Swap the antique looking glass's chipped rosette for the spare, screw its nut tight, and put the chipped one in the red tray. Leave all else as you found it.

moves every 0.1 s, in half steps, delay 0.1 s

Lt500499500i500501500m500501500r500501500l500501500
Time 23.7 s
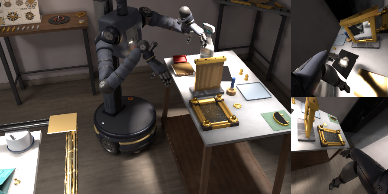C537 R517737611500600500584500446096t515488623i521606624m504606625r487607622l472604602e440743606 L579729705500600500416500554096t515512623i521394624m504394625r487393622l472396602e571733778

L500490500499500499500t500496501i500502501e504488504
L501474499497500494500t500489503i500505502m500504501r500504500l500502501e510470513
L501452499494500489500t500498501i500502501m500503500e514450517
L501432499490500484500m500501500r500501500l500499500e514434517
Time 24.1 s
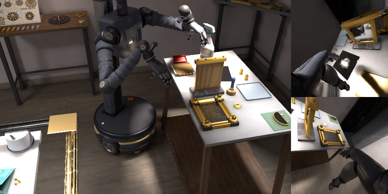C537 R517737611500600500584500446096t515488623i521606624m504606625r487607622l472604602e440743606 L580725705503600499416503554094t515506625i521398625m504396626r488396622l472397603e572730779

L501416499487500482500t500500499i500502500m500504500r500504500l500501501e513422521
L503408500486500480500t500498500m500504500r500504500l500502501e508410528
L499404501486500480500t500496500i500504500m500504500r500505500l500507503e504408530
L494404506486500480500t500496500i500503500m500504500r500505500l500503502e496408533
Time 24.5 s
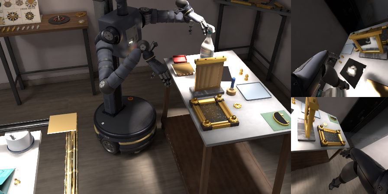C537 R517737611500600500584500446096t515488623i521606624m504606625r487607622l472604602e440743606 L581706704518598489418521553089t515505625i521401626m504400626r488400622l472399604e575713784

L490404507486500480500t500496500i500503500m500504500r500505500l500504502e492418525
L486404508487500479500t500496500i500504500m500505500r500505500l500505502e489426523
L483406511487500479500t500496500m500504500r500505500l501506503e489440514
L480408514484500479500t500496500i500504500m500505500r500505500l500505502e492458506
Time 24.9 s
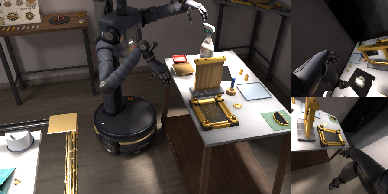C537 R517737611500600500584500446096t515488623i521606624m504606625r487607622l472604602e440743606 L579684705533592480423539550079t515500625i521406626m504406626r488407622l472405607e573694789

L477414514486500480500t500496500m500505500r500505500l500505502e493464499
L477422514489500483500t500496500i500504500m500505500r500505500l500505501e490460504
L479434513490500484500t500496500m500505500r500505500e489464508
L482446513492500486500t500497500i500503500m500505500r500504500l500503500e490472507
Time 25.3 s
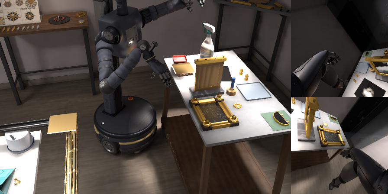C537 R517737611500600500584500446096t515488623i521606624m504606625r487607622l472604602e440743606 L574666708545584471429554545069t515495625i521410626m504411626r488413622l472412609e571684790

L487458510494500489500t500497500i500503500m500504500
L490470507496500493500t500497500
L494482503t500497500i500503500
L497492500499500499500i500503500
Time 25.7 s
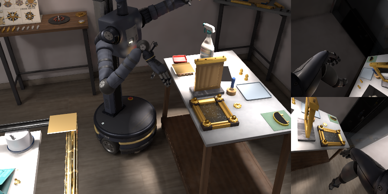C537 R517737611500600500584500446096t515488623i521606624m504606625r487607622l472604602e440743606 L572657710551579467433561543062t515491625i521413626m504416626r488416622l472414609e570680791

Lt500501500i500498500
Lt500491499i500503499m500503499
Lt500499500i500502500m500501500
Lt500489499i500506500m500503500 B500500497
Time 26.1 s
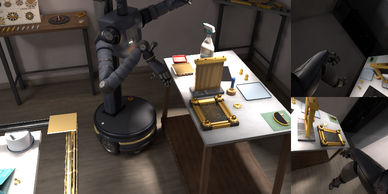C537 R517737611500600500584500446096t515488623i521606624m504606625r487607622l472604602e440743606 L572657710552579467433561543055t515487624i521416625m504418625r488416622l472414609e569679791

Lt499504500i501500500m500499500 B500500489
Li500499500 B500500478
R499500499 B500500467
R497500497 Lt500503500 B500500457
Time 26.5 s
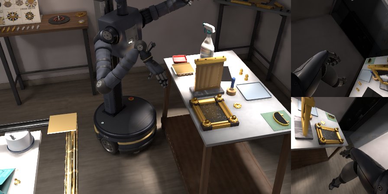C537 R511737608500600500581500442096t515488623i521606624m504606625r487607622l472604602e436743606 L570657704550579464435561546056t515488624i521417626m504417625r488416622l472414609e571679787

L497500497 B500500449
R497500500 L497500497500502500500 B500500441
B500500434
B500500429
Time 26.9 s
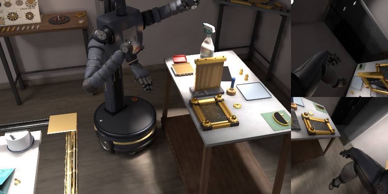C537 R489737599500600500571500429096t515488623i521606624m504606625r487607622l472604602e416743609 L563657684543579456444561556058t515490624i521416626m504417625r488416622l472414609e578679767

B500500426
B500500423
L500500500 B500500422
B500500423
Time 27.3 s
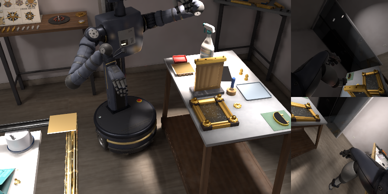C537 R456737593500600500553500415096t515488623i521606624m504606625r487607622l472604602e388743620 L548657659532579448459561568058t515490624i521416626m504417625r488416622l472414609e581679737

B500500426
B500500430
B500500435
B500500441
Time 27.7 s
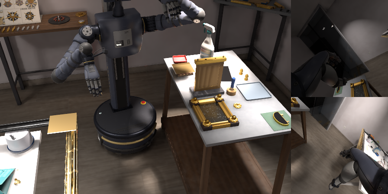C537 R424737595500600500532500405096t515488623i521606624m504606625r487607622l472604602e363743637 L528657638519579442475561575058t515490624i521416626m504417625r488416622l472414609e578679707

B500500449
B500500459
L503500503 B500500468
B500500478
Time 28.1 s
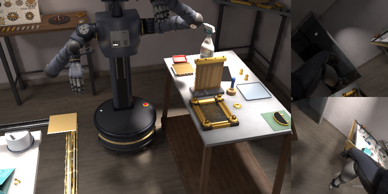C537 R403737600500600500518500402096t515488623i521606624m504606625r487607622l472604602e348743651 L513657628511579440486561578058t515490624i521416626m504417625r488416622l472414609e572679686

R503500500 B500500489
R504500499 L503500500500498500500 B504500498
B513500501
B525500501
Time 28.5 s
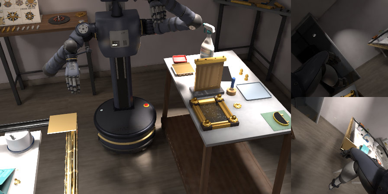C537 R400737600500600500515500401096t515488623i521606624m504606625r487607622l472604602e345743655 L510657625509579439488561578058t515490624i521416626m504417625r488416622l472414609e570679681

B537500501
L500502492 B547500501
B555500500
B560500500
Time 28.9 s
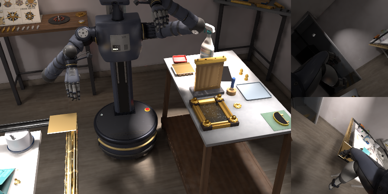C537 R403737582500600500515500401096t515488623i521606624m504606625r487607622l472604602e348743640 L513657608510579439488561578058t515490624i521416626m504417625r488416622l472414609e572679666

B563500500
B562500500
B559500500
B553500500
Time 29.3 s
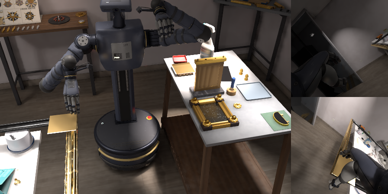C537 R407737555500600500515500401096t515488623i521606624m504606625r487607622l472604602e352743613 L518657580509579440488561578058t515490624i521416626m504417625r488416622l472414609e576679639

B544500500
B533500500
B522500500
B510500500
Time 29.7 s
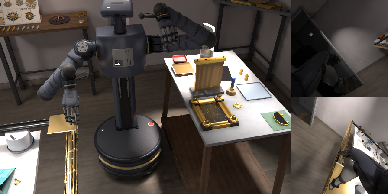C537 R410737537500600500515500401096t515488623i521606624m504606625r487607622l472604602e355743593 L520657562509579440488561578058t515490624i521416626m504417625r488416622l472414609e579679619

hold
B500500500
B502500500
B503500500
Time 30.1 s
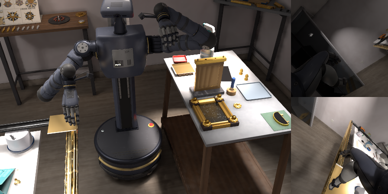C537 R410737537500600500515500401096t515488623i521606624m504606625r487607622l472604602e355743590 L520656562510579439488561578058t515490624i521416626m504417625r488416622l472414609e579679617

B504500500
B505500500
B506500500
B506500500
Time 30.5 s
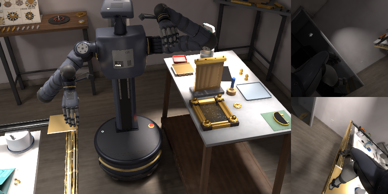C537 R410737534500600500515500401096t515488623i521606624m504606625r487607622l472604602e356743589 L521657559510579439488561578058t515490624i521416626m504417625r488416622l472414609e580679615

B507500500
B508500500
B508500500
B509500500
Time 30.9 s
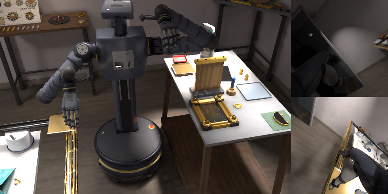C537 R411737531500600500515500401096t515488623i521606624m504606625r487607622l472604602e356743586 L521657556510579439488561578058t515490624i521416626m504417625r488416622l472414609e580679612

B509500500
B510500501
B510500501
B510500500
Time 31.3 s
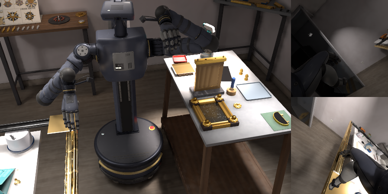C537 R412737527500600500515500401096t515488623i521606624m504606625r487607622l472604602e357743582 L522657552510579439488561578058t515490624i521416626m504417625r488416622l472414609e581679608

B510500500
B511500500
B511500500
R500500500 B511500500
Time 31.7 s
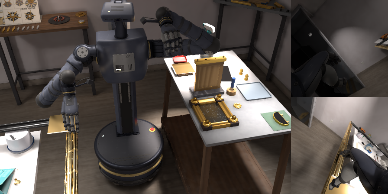C537 R412737522500600500515500401096t515488623i521606624m504606625r487607622l472604602e358743577 L523657547510579439488561578058t515490624i521416626m504417625r488416622l472414609e582679603

B510500500
B510500500
B510500500
B509500500
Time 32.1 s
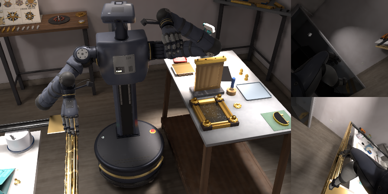C537 R413737518500600500515500401096t515488623i521606624m504606625r487607622l472604602e358743572 L523657543510579439488561578058t515490624i521416626m504417625r488416622l472414609e582679599

B509500500
B509500500
B508500500
B507500500
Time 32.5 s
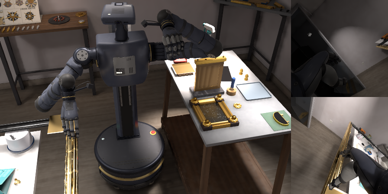C537 R414737514500600500515500401096t515488623i521606624m504606625r487607622l472604602e359743568 L524657539510579440488561578058t515490624i521416626m504417625r488416622l472414609e583679595

B506500500
B505500500
B505500500
B504500500
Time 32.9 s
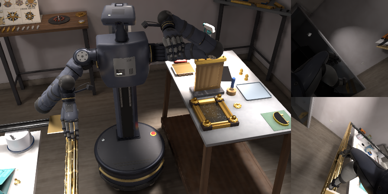C537 R414737511500600500515500401096t515488623i521606624m504606625r487607622l472604602e359743566 L525657536510579440488561578058t515490624i521416626m504417625r488416622l472414609e583679592

B503500500
hold
B501500500
hold
